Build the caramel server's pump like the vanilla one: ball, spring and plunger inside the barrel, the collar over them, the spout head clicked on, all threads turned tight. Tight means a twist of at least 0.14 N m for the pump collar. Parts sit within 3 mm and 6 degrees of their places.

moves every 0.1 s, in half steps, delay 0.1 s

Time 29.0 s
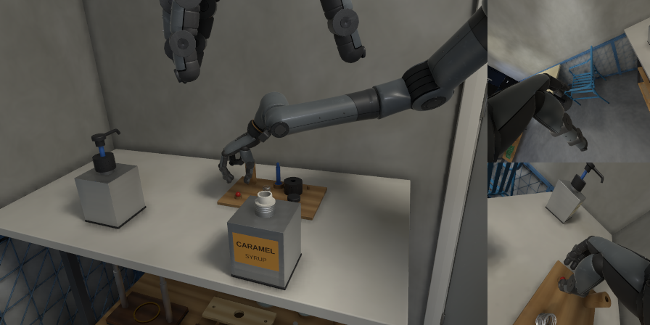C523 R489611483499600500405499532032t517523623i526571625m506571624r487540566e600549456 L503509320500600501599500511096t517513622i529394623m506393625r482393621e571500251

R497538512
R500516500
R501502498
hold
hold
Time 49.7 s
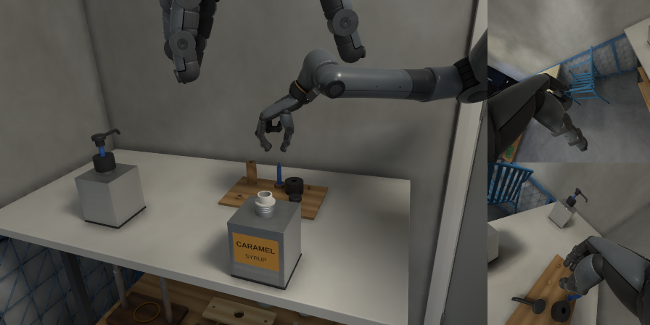C523 R516585472498600501405498532024t517526624i525566624m506567625r487540567e629547461 L503509320500600501599500511096t517513622i529394623m506393625r482393621e571500251

R517540598
R515546593
R514552581
R507548552500500500500
R504540524
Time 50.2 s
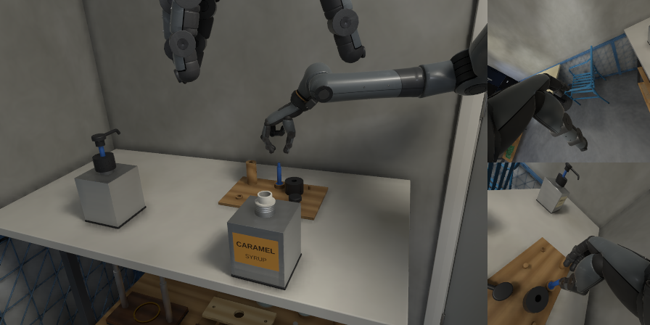C523 R520597497499600501405498532024t517526624i525566624m506567625r487540567e629544464 L503509320500600501599500511096t517513622i529394623m506393625r482393621e571500251

R501524507
R500508500
hold
hold
hold
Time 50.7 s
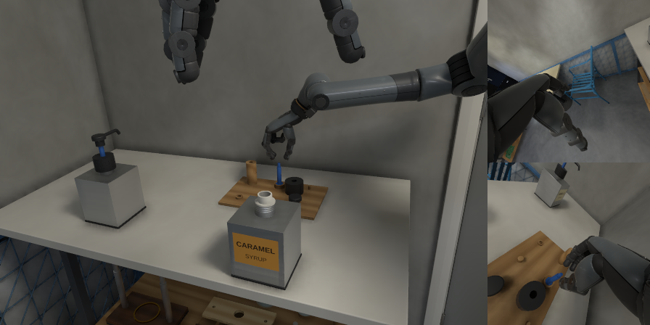C523 R520602500499600501405499532024t517526624i525566624m506567625r487540567e628544463 L503509319500600501599500511096t517513622i529394623m506393625r482393621e571500251

R499512497t500506500i500496501m500494500
R498526495
R497532497t500506500i500495500m500494500
R499534497t500505500i499493500m500494500
R499532497t500505500i499493500m500494500
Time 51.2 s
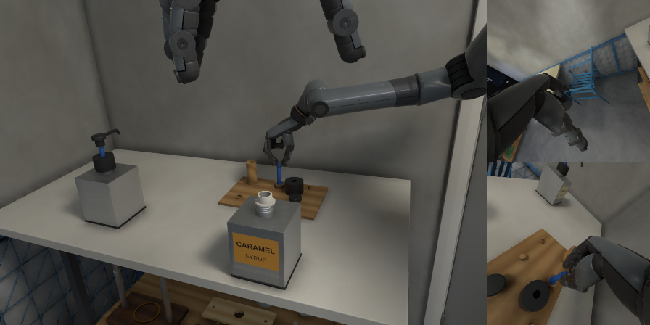C523 R520607500499600501405499532012t517532624i525562625m506560625r487540567e627546462 L503509319500600501599500511096t517513622i529394623m506393625r482393621e571500251

R498526499t500505500i499493500m500494500
R500514500t500501499m500499499
Rt501511496i500494497m500496497r500500499
Rt502520492i499491495m500492495r500500497
Rt503523491i499490495m500490495
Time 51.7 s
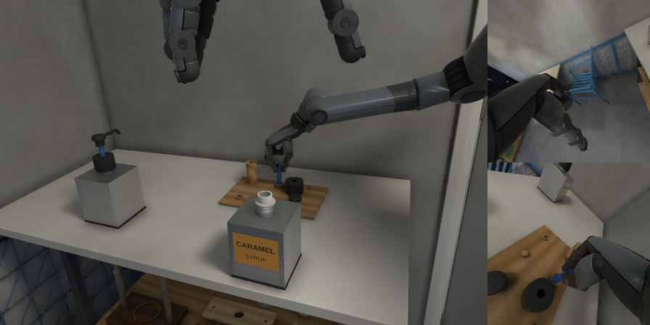C523 R520612500499600501405498532004t517535623i524556625m506556624r487540566e625548461 L503509319500600501599500511096t517513622i529394623m506393625r482393621e571500251

R500500500t502518494i499491497m500492497r500500497
Rt502517494m500492496r500500497
Rr500500497
Ri499490496m500491496r500500497
hold
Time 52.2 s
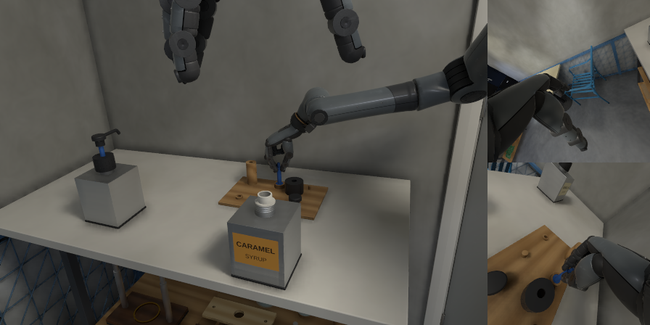C523 R520612500499600501405498532003t517537623i524556625m506556624r487540561e625548461 L503509319500600501599500511096t517513622i529394623m506393625r482393621e571500251

Rt502518493r500501497
Rt502519493i499490496
Rr500501498
R500496500r500501498
R500476500
R499450497
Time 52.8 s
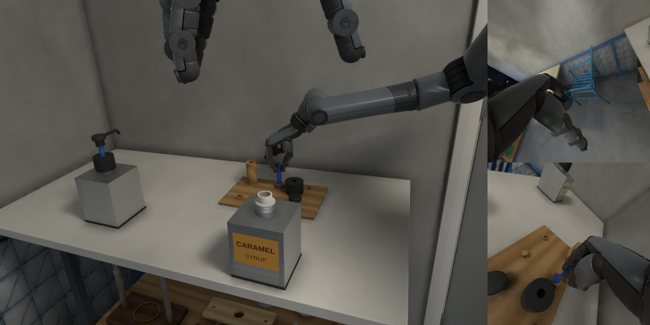C523 R520612500499600501405498532003t517537623i524556625m506556624r487542557e625548461 L503509319500600501599500511096t517513622i529394623m506393625r482393621e571500251

R498432479i499489496m500490495r500501500e518482515
R495424458t503520492e519484511
R491426437t503521491i499488495m500489494e516494503
R487432422t503524490i499487494m500488494e508502497
R485440412500502500500e502506495
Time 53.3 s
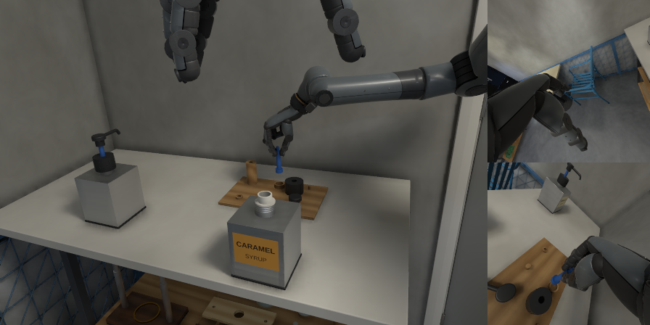C523 R518595492498600501405498532003t517537623i524556625m506556624r486543557e629544463 L503509320500600501599500511096t517513622i529394623m506393625r482393621e571500251

R485444407
R484448405499500502500
R484450405
R485454403
R484456400
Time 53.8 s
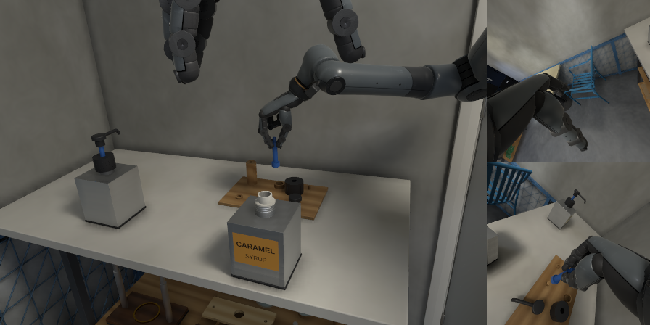C523 R514580467498600501405497532002t517537623i524555624m506556624r486543557e628547461 L503509320500600501599500511096t517513622i529394623m506393625r482393621e571500251

R485458399
R485460399
R485462399
R483464398e440508486
R484468396499500502500e438508483
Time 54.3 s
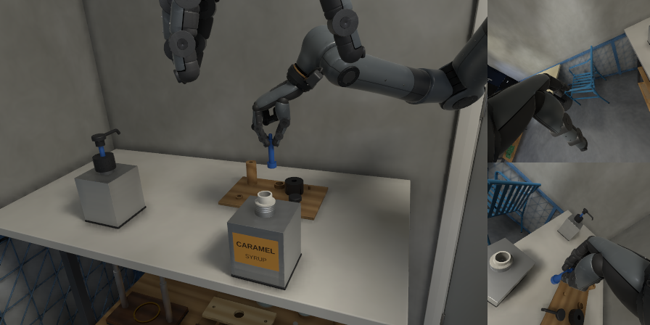C523 R510569440498600501405498532002t517537623i524555624m506556624r486543557e616551458 L503509320500600501599500511096t517513622i529394623m506393625r482393621e571500251

R484474396
R484484400
R485496412
R492512441
R496524474
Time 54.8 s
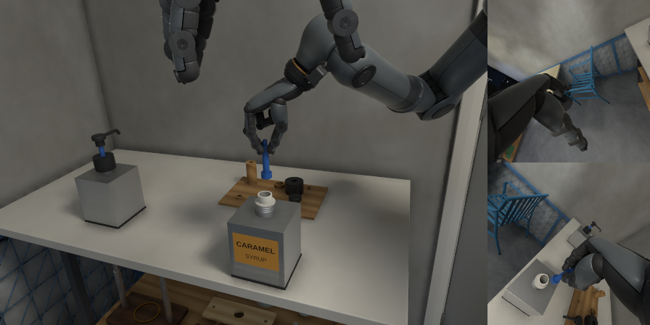C523 R506564413497600501406497533002t517537623i524555624m506556624r486543557e600553451 L503509319500600501599500511096t517513622i529394623m506393625r482393621e571500251

R501520494
hold
hold
R500500500500498500500
hold
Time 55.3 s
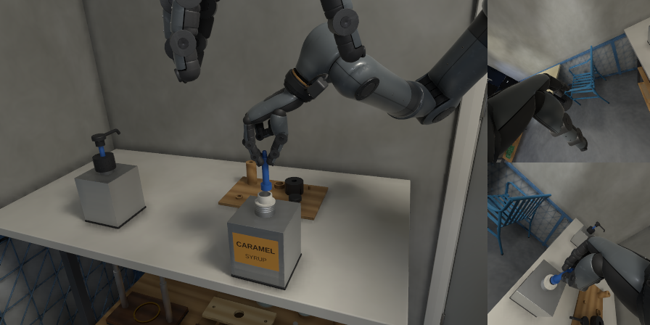C523 R506568410497600501405497533002t517537623i524555624m506556624r486543557e599554449 L503509320500600501599500511096t517513622i529394623m506393625r482393621e571500251

hold
hold
hold
R499502502
R497504503
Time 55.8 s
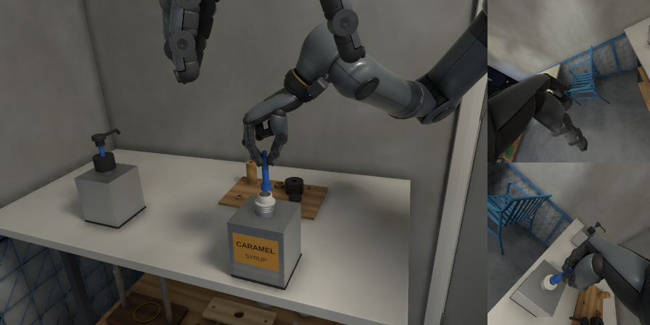C523 R506568410497600501405497532002t517537623i524555624m506556624r486543557e600554449 L503509320500600501599500511096t517513622i529394623m506393625r482393621e571500251

R497508501
R500510500
R499510502
R498508504
R498508504
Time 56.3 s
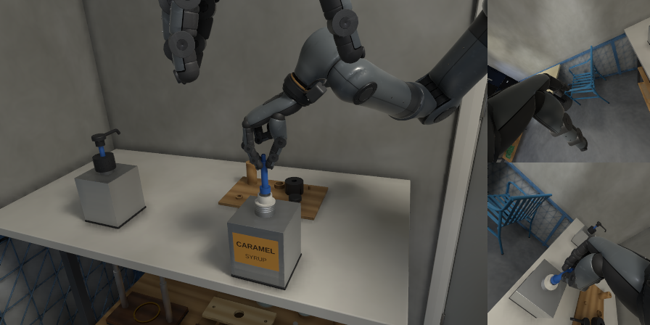C523 R505570410497600501405497532002t517537623i524555624m506556624r486543557e600555449 L503509319500600501599500511096t517513622i529394623m506393625r482393621e571500251

R499506502
R500508500
R501508498
R503506499
hold
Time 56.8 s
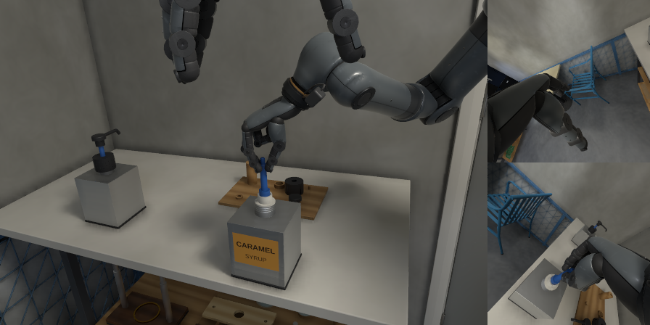C523 R505572411497600501405497532002t517537623i524555624m506556624r486543557e601555449 L503509319500600501599500511096t517513622i529394623m506393625r482393621e571500251

hold
hold
R502512496
R504520495
R503526497
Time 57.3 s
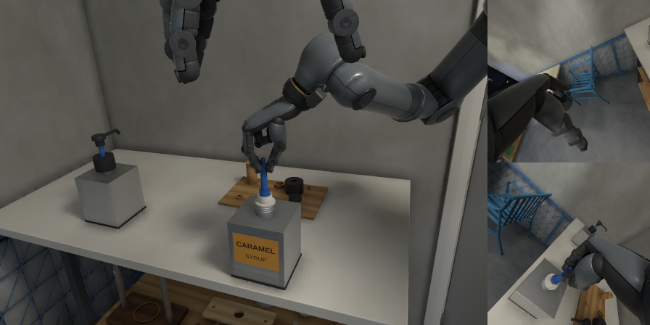C523 R505572411497600501405497532002t517537623i524555624m506556624r486543557e601555449 L503509319500600501599500511096t517513622i529394623m506393625r482393621e571500251

R503532499
R501536498
R501538498
R501536498
R503536499e509500504
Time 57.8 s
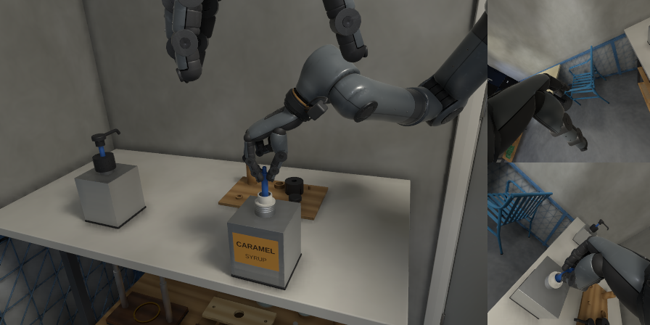C523 R505577410496600501405496532002t517537623i524555624m506556624r486543557e603556449 L504509319500600501599500511096t517513622i529394623m506393625r482393621e571500251

R503534499
R502530501
R502528501
hold
hold
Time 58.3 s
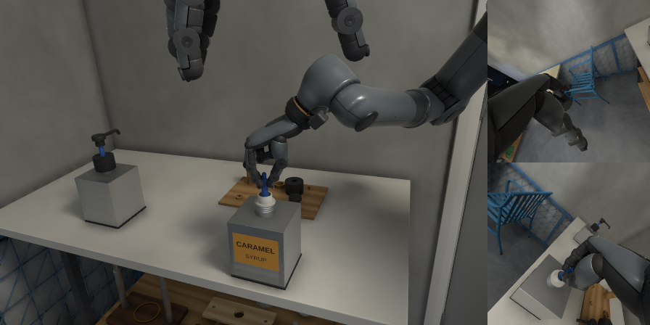C523 R505580410495600501405495532002t516538623i524555624m506557625r486543557e604556449 L504509319500600501599500511096t517513622i529394623m506393625r482393621e571500251

hold
hold
hold
R503512497t502513496i499493498m500493497
R503500497500498496500t500501500i500499500m500499500
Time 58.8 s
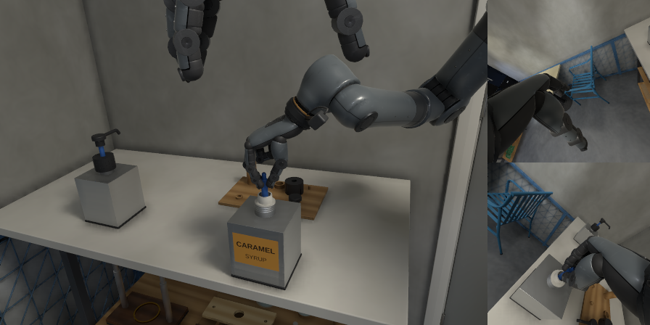C523 R505580410495600501405495532002t516538623i524555624m506557625r486543557e604556449 L504509319500600501599500511096t517513622i529394623m506393625r482393621e571500251

R501498498t500499500i500501500m500501500
R501500498498502499500t500499500
R503500499498502499500t500499499i500502499m500502499
R503500499500498500500t500498499i500502499m500502499
R500498500t500491500i501509500m500508500r500499503
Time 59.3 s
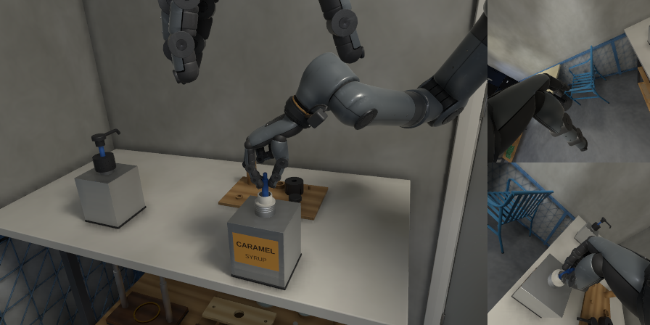C523 R506579410497600501405497532007t516535623i524558624m506559625r486543557e604556449 L503509319500600501599500511096t517513622i529394623m506393625r482393621e571500251

R498494499500502500500t501485501i502517500m500515500r500498506
R498474499t501482501i502519501m500518500r500497507
R500452500t501482501i502517501m500517500r500499506
R504444506t500485500i501514500m500514500
R506452516500498500500m500508500r500500502
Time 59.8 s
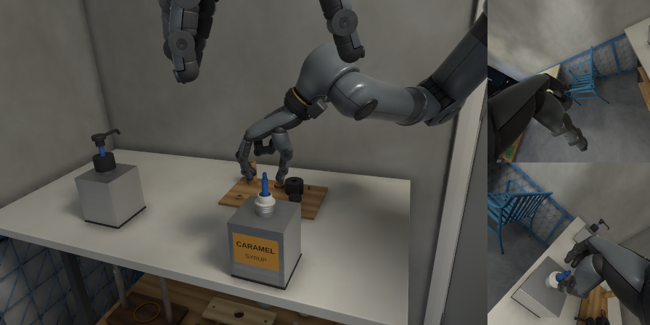C523 R506574410497600501405497532046t517516624i526579625m506579625r487540564e602555449 L503509320500600501599500511096t517513622i529394623m506393625r482393621e571500251

R512474541500496500500
R520500568500494500500i500501500r500500501
R527520589501490498500r500500501e574478545
R530532597501488498500e583474544
R531540600500486500500
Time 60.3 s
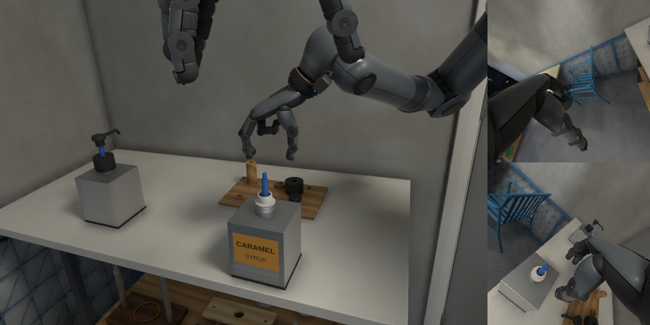C523 R510570423498600501404497527064t517507623i527587625m506587625r487540566e610552456 L503509319500600501599500511096t517513622i529394623m506393625r482393621e571500251

R530544599500484500500
R529546597503484499500
R529548595503484499500
R529550595500484500500
R528552594500482500500
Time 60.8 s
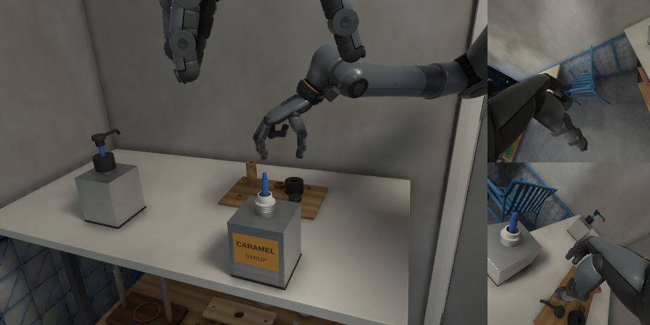C523 R518581449498600501401498513064t516507623i527587625m506587625r487540567e631544463 L503509319500600501599500511096t517513622i529394623m506393625r482393621e571500251

R528554594501482498500
R528554592501484498500
R527558589500486500500
R526562587500486500500
R524564581501486498500
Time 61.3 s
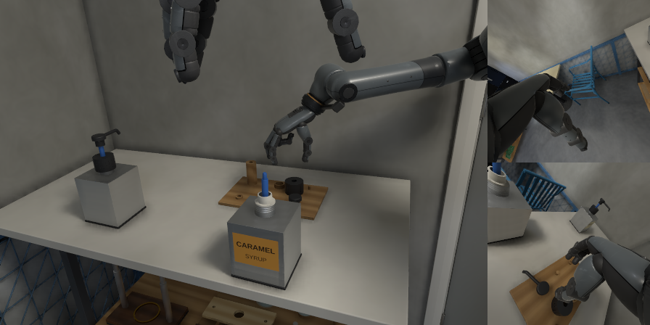C523 R525595474498600500400498497064t516507623i527587625m506587625r487540567e638536468 L503509320500600501599500511096t517513622i529394623m506393625r482393621e571500251

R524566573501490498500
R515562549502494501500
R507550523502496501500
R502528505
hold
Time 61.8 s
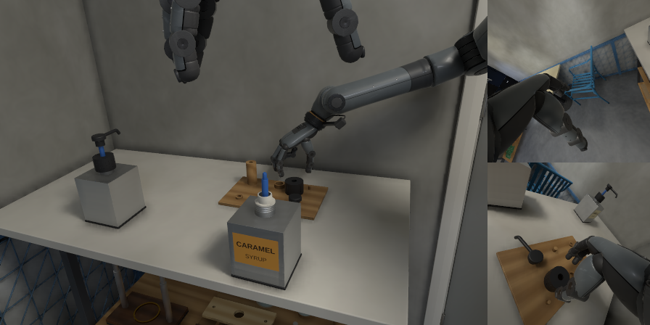C523 R530612490498600500401498489064t516507623i527587625m506587625r487540567e635534470 L503509320500600501599500511096t517513622i529394623m506393625r482393621e571500251

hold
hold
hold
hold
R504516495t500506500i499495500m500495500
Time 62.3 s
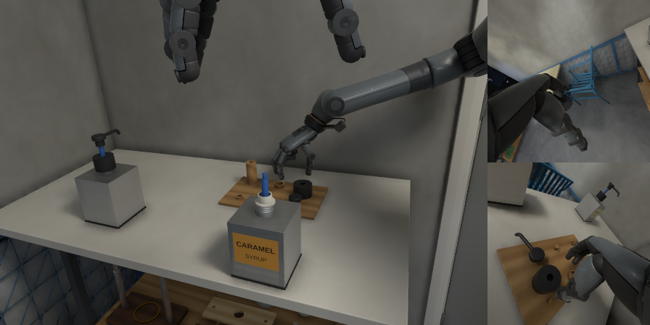C523 R530613490499600501401499489064t516507623i527587625m506587625r487540567e634535469 L503509320500600501599500511096t517513622i529394623m506393625r482393621e571500251

R507534490
R504542491t500506500i499495500m500495500
R502536496t500505500i500495500m500495500
R503534497t501505501i500495500m500495500
R503534499t502506501i500495500m500495500
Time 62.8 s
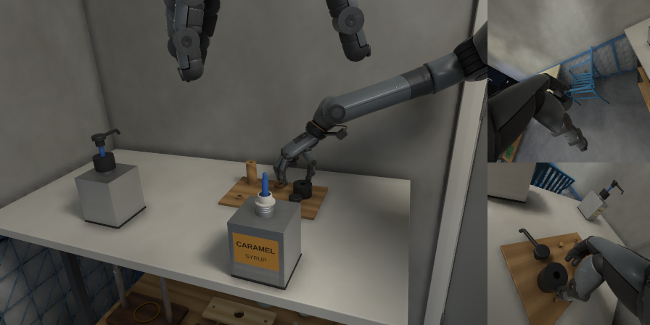C523 R531618488499600501401499489052t515511623i527580625m506580625r487540567e633537468 L504508319500600501599500511096t517513622i529394623m506393625r482393621e571500251

R493510506499500502500t501498500i500495500m500495500
Ri500495500m500495500
Ri500495500m500495500
Ri500495500m500495500
Ri500495500m500495500
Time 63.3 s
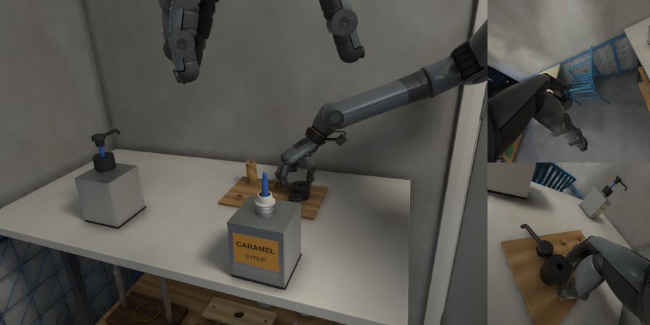C523 R531621488499600501401499489044t517511623i526572625m506572625r487540567e633538467 L503509319500600501599500511096t517513622i529394623m506393625r482393621e571500251

Ri500495500m500495500
Ri500495500m500495500
Ri500495500m500495500
Ri500495500m500495500
Ri500495500m500495500
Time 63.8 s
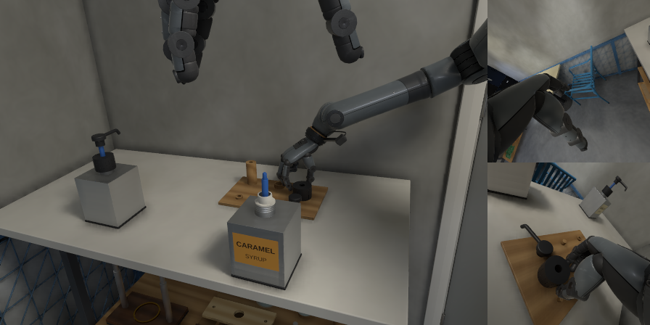C523 R531621489499600501401499489037t517511623i525565625m506564625r487540567e633538467 L503509320500600501599500511096t517513622i529394623m506393625r482393621e571500251

Ri499495500m500495500
Ri499495500m500495500
Ri499494500m500495500
Ri499494500m500495500
Ri499494500m500494500
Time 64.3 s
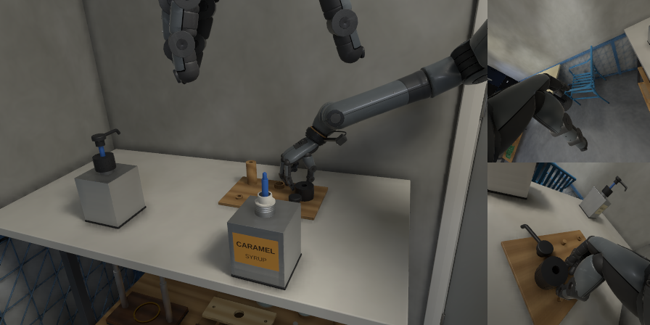C523 R531621489499600501401499489029t517511623i524557625m506556625r487540567e633538467 L503509320500600501599500511096t517513622i529394623m506393625r482393621e571500251

Rt500508500i500498499m500498499
Rt501514499i500496498m500497498r500500498
Rt500509500i500498500m500499500r500499500
Rt500508501r500500501
Rt500506501r500500501
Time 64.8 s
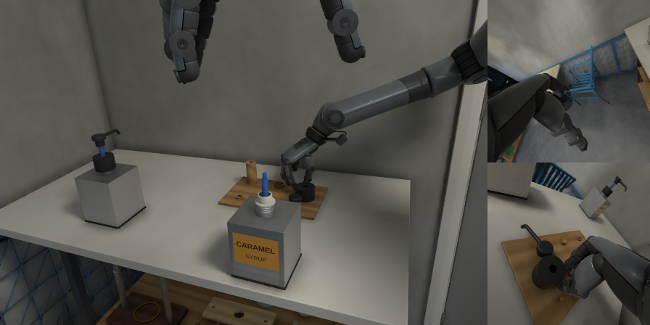C523 R531621489499600501401499489014t517522623i524552625m506552624r487540566e633538467 L503509320500600501599500511096t517513622i529394623m506393625r482393621e571500251

Rt500508500
Rt500509500
Rt500508500
Rt500507500
Rt500505500i500503500m500504500
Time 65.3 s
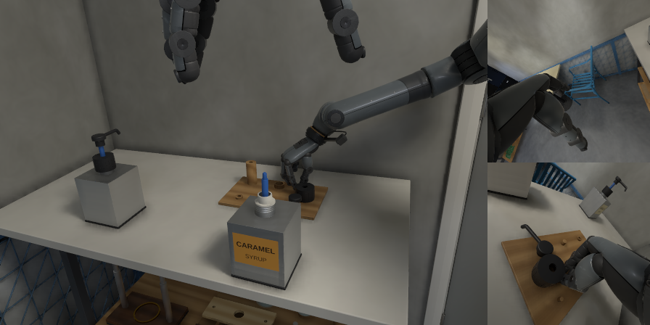C523 R531621489499600501401499489002t517533624i524551625m506552625r487540567e633538467 L503509320500600501599500511096t517513622i529394623m506393625r482393621e571500251

R499492502t500498500i501511500m500510500
R498480504t500491500i502519501m500515500
R498468504500502500500t500485500i502519500m500518500
R501460503500506500500t500482499i502518499m500518500
R504456495500516500500t500482499i502516499m500518500
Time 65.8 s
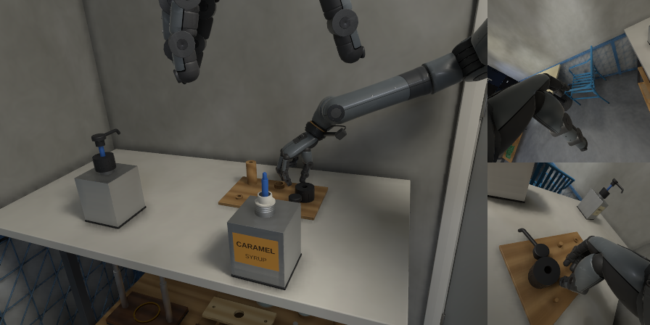C523 R530616489499600501400499490029t517525624i526570625m506570625r487540567e634537468 L503509320500600501599500511096t517513622i529394623m506393625r482393621e571500251

R508458488500526500500t500485500i501514500m500515500
R512466479500530500500t500490500m500509500
R517478473499532502500
R519494469499532502500
R519510469500532500500
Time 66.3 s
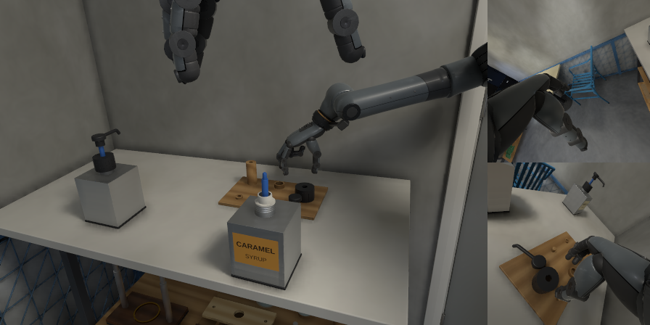C523 R533608484498600501401498515063t517507624i527586625m506587625r487540567e642540463 L503509319500600501599500511096t517513622i529394623m506393625r482393621e571500251

R513520475500526500500
R507526485500518500500
R503520493500510500500
hold
hold
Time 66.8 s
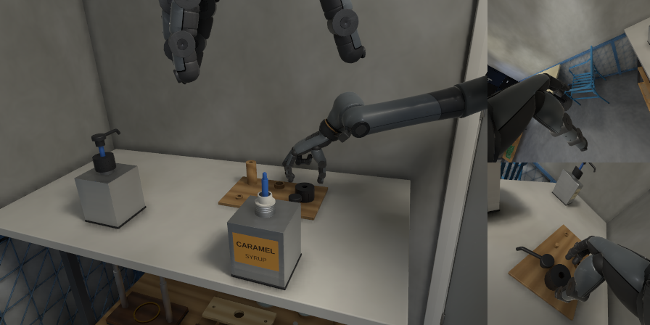C523 R536612480498600501405498532064t517507623i527586625m506587625r487540567e646549452 L503509319500600501599500511096t517513622i529394623m506393625r482393621e571500251

hold
hold
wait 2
R498518499t500505500i500497500m500496500
R497538497t500506500i500496500m500495500
R500544496t500506500m500495500
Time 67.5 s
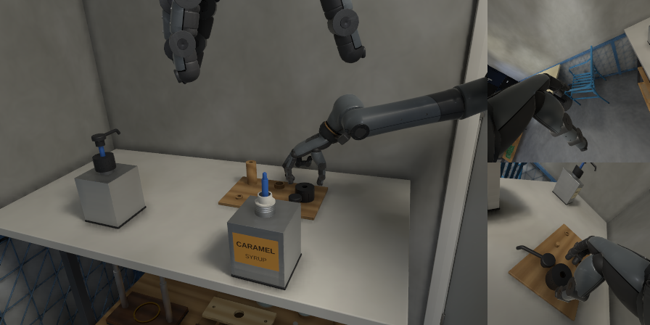C523 R536615480498600501405498532060t517509623i527585625m506585625r487540567e645550452 L503509319500600501599500511096t517513622i529394623m506393625r482393621e571500251

R499538497t500505500i500496500m500495500
R500524500t500504500i500496500m500495500
Rt500504500i500495500m500495500
Rt500499500i500495500m500500499
Ri500495500m500501500
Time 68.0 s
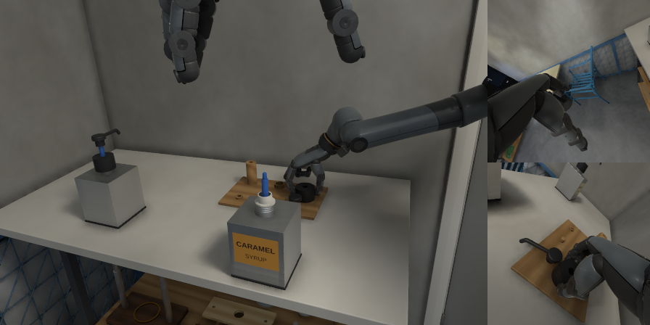C523 R536622479498600501405498532049t517514624i526579625m506579625r487540567e643552450 L503509319500600501599500511096t517513622i529394623m506393625r482393621e571500251

Rt500503500i500499500m500498500
Rt501510499i500498499m500495499r500500498
Rt501515499i500496499m500493499r500500497
Rt501514498i500494499r500500497
Rt501514498i499493499m500492498r500500497
Rr500500497
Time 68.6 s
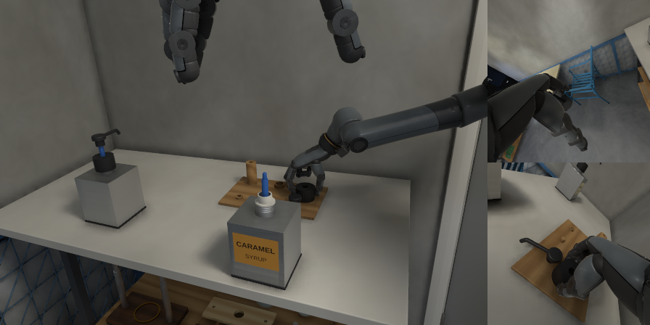C523 R536622479498600501405498532047t517515624i526578625m506579625r487540564e643552450 L503509319500600501599500511096t517513622i529394623m506393625r482393621e571500251

Rr500500497
Rr500500497
R500494500
R499474497498496499500m500493499r500501497
R497448492500492500500
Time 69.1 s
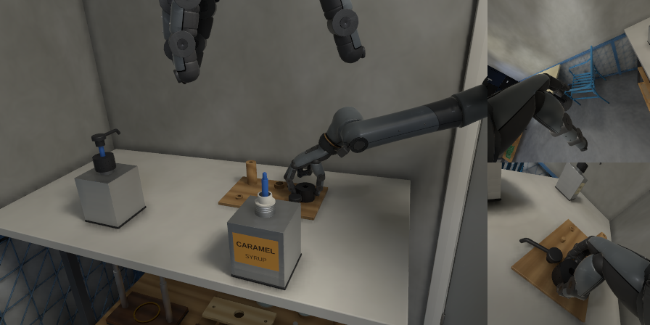C523 R536621479498600501405498532047t517515623i526577624m506578624r487540560e643552450 L503509320500600501599500511096t517513622i529394623m506393625r482393621e571500251

R487426476500484500500
R477414459500476500500r500501499
R469412447500468500500
R466416439498462499500
R463420432499458497500
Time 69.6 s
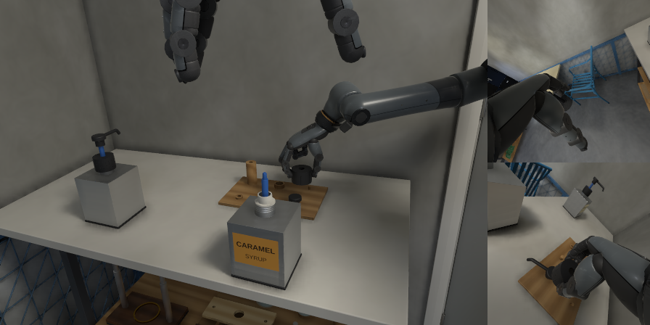C523 R531603471498600501401498515047t517515623i526577624m506579625r487542557e644544459 L503509320500600501599500511096t517513622i529394623m506393625r482393621e571500251

R460422429500454500500
R459426426500452500500
R460428425498452499500
R458430424498454499500
R456434423498454499500
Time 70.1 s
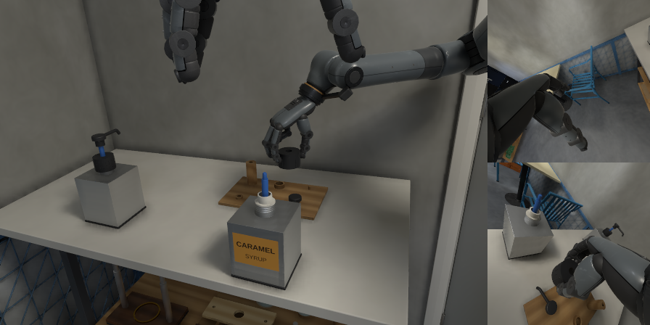C523 R521583452499600500404499473047t517515623i526577624m506579625r487542557e633533471 L503509320500600501599500511096t517513622i529394623m506393625r482393621e571500251

R455436420498456499500
R456438418498460499500
R455446416500464500500
R456456418499470502500
R466478439497480501500
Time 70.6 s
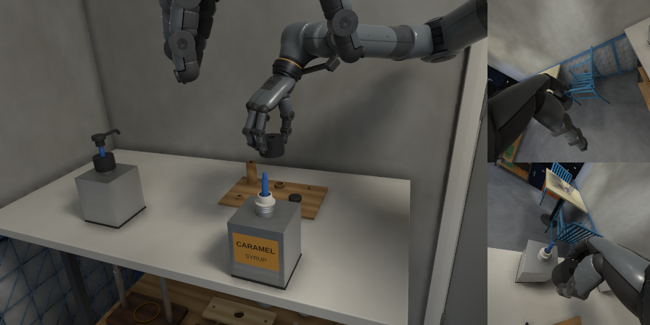C523 R510566430501600500421500439047t517515623i526577624m506579625r487542557e611526475 L503509320500600500599500511096t517513622i529394623m506393625r482393621e571500251

R479500460498488499500
R491508481
R498502495499498502500
hold
hold
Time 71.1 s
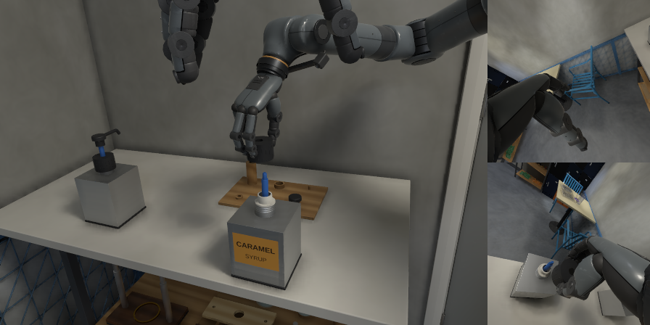C523 R504565421501600499428500430047t517515623i526577624m506579625r487542557e602527473 L503509319500600501599500511096t517513622i529394623m506393625r482393621e571500251

hold
hold
R502504486
R505508469501500503500
R507512461503500503500
